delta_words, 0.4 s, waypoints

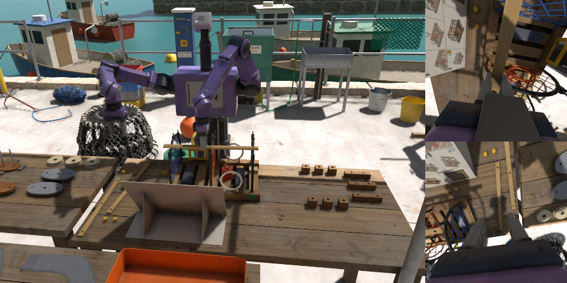R -456 688 1426, 0 100 0, -99 0 14, 50. L -60 760 1417, 1 100 0, 10 0 99, 21. Base. Camera 1033, -1 46 89, 100 2 0

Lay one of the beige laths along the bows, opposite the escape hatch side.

R right 0 L right 1 down 20 near 1 tipaway 0 close 21 B500500500
